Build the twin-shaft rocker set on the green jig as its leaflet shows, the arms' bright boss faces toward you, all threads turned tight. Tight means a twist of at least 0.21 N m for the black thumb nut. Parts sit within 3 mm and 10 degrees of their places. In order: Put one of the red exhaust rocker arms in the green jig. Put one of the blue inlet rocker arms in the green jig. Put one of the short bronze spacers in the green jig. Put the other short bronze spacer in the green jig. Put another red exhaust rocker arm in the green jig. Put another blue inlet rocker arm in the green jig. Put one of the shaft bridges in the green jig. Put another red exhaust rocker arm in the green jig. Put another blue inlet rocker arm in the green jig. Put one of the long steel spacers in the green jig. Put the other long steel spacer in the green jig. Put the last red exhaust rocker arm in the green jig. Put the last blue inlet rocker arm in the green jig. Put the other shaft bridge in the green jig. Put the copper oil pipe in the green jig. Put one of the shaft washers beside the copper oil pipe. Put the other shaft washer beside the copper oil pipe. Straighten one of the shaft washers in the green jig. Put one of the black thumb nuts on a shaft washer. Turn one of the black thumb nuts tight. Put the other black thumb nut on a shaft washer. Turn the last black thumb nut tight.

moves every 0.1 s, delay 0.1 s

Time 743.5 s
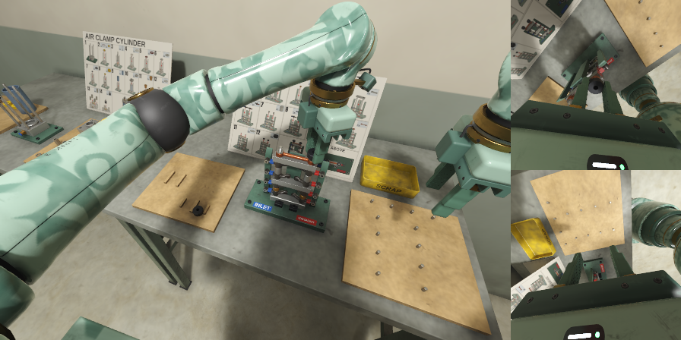C547 R577576306500600501464500407050e624542256 L532578337501600500514500401025e464546321

L501498499500555500500
L501498500500534500500
L501498500500512500500
hold
hold
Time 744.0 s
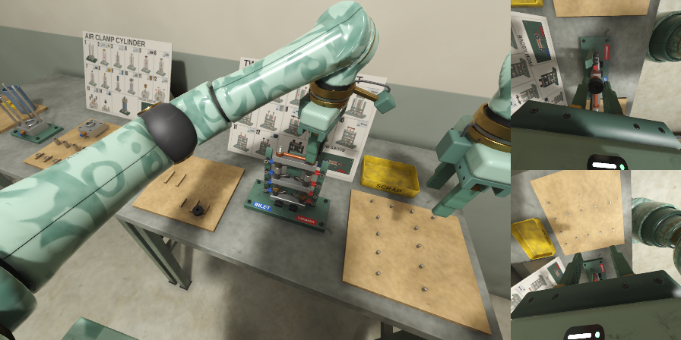C547 R577576306500600501464500407050e624542256 L531578337500600500443500418025e467551319

L500498500501475500510
L500498500500450500509
L500498500500441500500
L499499500500441500500
L499499499500441500500
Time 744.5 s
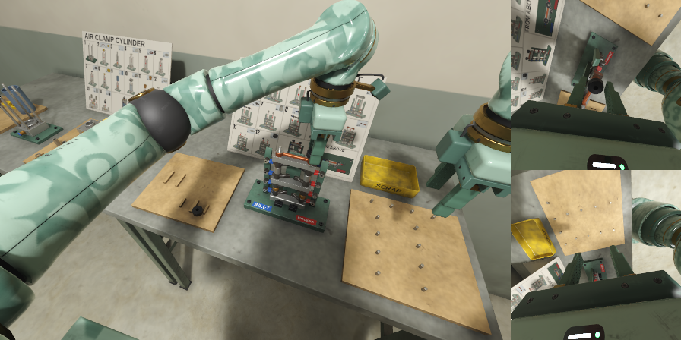C547 R577576306500600500464500407050e624542256 L532578337500600500498500400034e464545321

L499499499500441499500
L500499500500441499500e494486501
L499500500500441500500
L499500500500441500500
L499499499500441500500
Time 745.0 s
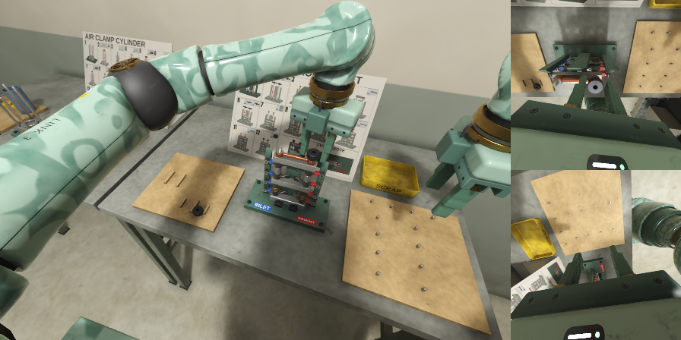C547 R577576307500600501464500407050e624542256 L531578337500600500589500455034e461536322

L499499499500441500500
L500499499500441500500
L500499499500441500500
L499499499500442500500
L499499500500442500500
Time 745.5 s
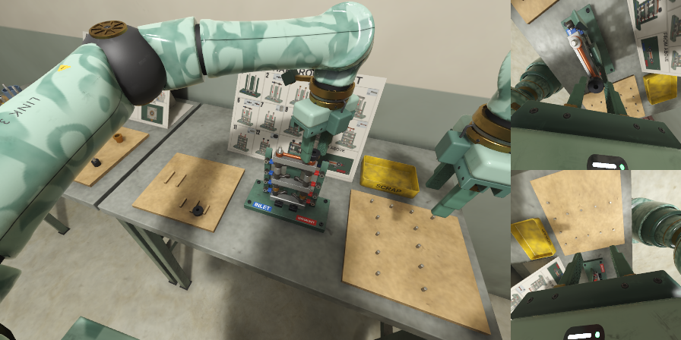C547 R577576307500600500464500407050e624542256 L531578337500600500579500561034e460525321

L500499499500441500500
L500499499500441500500
L499499499500441500500
L499500499500441500500e504479492
L499500499500441500500
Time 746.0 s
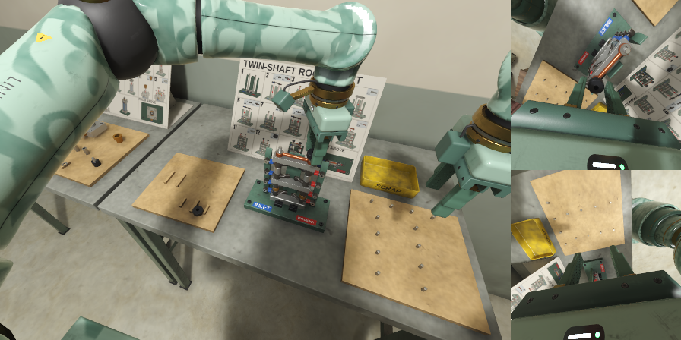C547 R577576307500600500464500407050e624542256 L531578337500600500480500598034e461516319

L500499500500441500500e503486493
L500498500500441500500e502494497
L500499499500441500500e500500500
L500500499500441500500e500500500
L500500500500441500500e501500500
